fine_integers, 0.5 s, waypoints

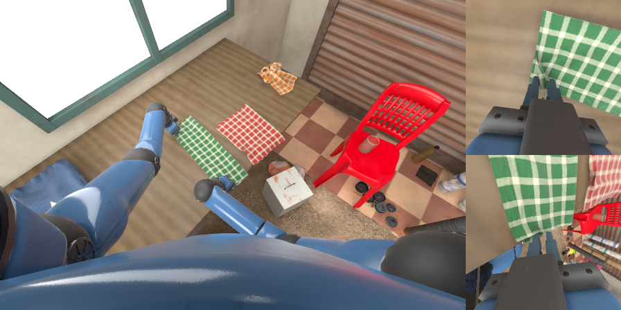R 392 23 828, 37 -37 -85, 61 -59 52, 14. L 673 321 829, 26 -2 -97, -61 -78 -14, 21. Base. Camera 95 3 1674, 47 2 -88, 4 -100 0
39221,2267,82846,24119,10162,2861,1377,67287,32065,82947,-28763,10213,-3906,2078,0,0,0

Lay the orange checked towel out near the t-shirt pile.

37702,875,83968,24116,10170,2894,2348,68100,33055,83500,-28759,10221,-3898,4411,8,-7,-1
